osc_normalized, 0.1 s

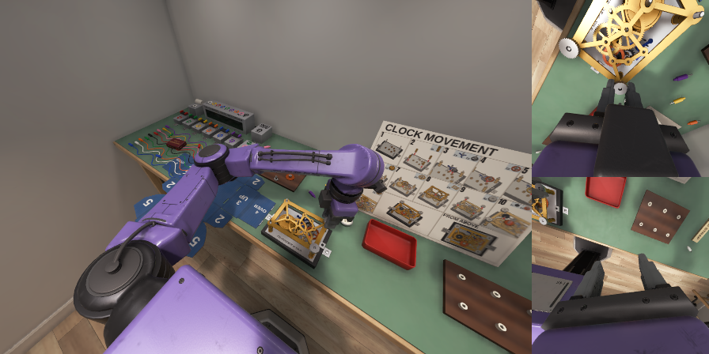R 371 -247 314, 0 0 -100, 46 -89 0, 62. L 433 28 90, 0 1 -100, 87 49 1, 23. Base. Head 32 46. Camera 119 42 539, 58 37 -72, 53 -85 0

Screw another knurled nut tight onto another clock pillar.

[0.000, 0.000, 0.000, 0.000, 0.000, 0.000, -0.32, 0.001, 0.000, 0.000, -0.001, 0.012, -0.340, 1.00, 0.000, 0.000, 0.000, 0.000, 0.000]
